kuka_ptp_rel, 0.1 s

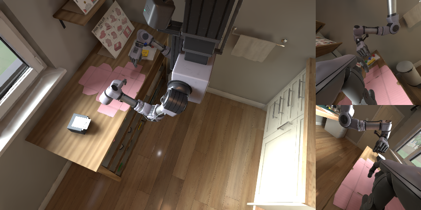R joints 13 18 116 66 -105 -52, 446 -203 145, 4 14 -99, 14 98 14, 30, tips 15 15 108, 24 77 110, 5 43 75, -11 40 66, -27 38 60. L joints 17 -8 110 55 -108 -59, 459 44 157, 3 -37 -93, -3 93 -38, 30, tips 15 -15 108, 24 -77 109, 5 -44 74, -11 -40 66, -27 -38 60. Torso joints 659. Base. Camera -33 654 1286, 17 -44 -88, -95 -32 -2

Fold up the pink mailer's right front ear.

R: PTP_REL {A1 0.32, A2 -0.38, A3 -0.26, A4 -0.29, A5 -0.15, A6 -0.13}
R: GRIP(29.6)
L: PTP_REL {A1 0.32, A2 0.27, A3 -0.23, A4 0.20, A5 0.08, A6 0.04}
L: GRIP(30.1)
SET_base({forward -4.7, left -3.4, turn_left -0.39})
